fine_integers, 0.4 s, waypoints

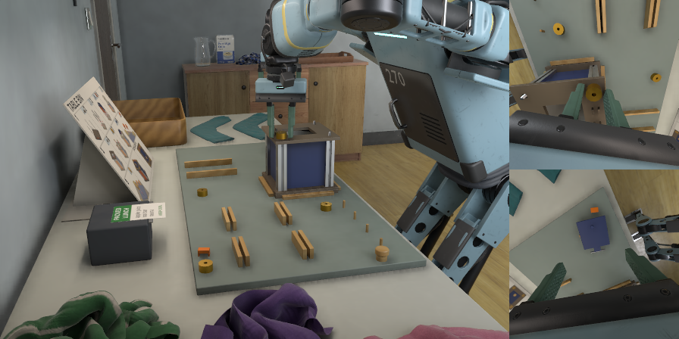R 356 -312 198, 1 0 -100, -96 29 -1, 98. L 445 64 172, 1 0 -100, 95 -32 1, 33. Base. Camera 705 1114 449, -17 -93 -32, -98 19 -2
35582,-31208,19751,-18624,25186,-15,9805,44482,6428,17151,25497,18302,80,3262,0,0,0

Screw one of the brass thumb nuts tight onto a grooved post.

35603,-31213,19705,-18493,25322,-43,9805,44455,6520,17089,23276,20986,6,1833,-48,-37,2
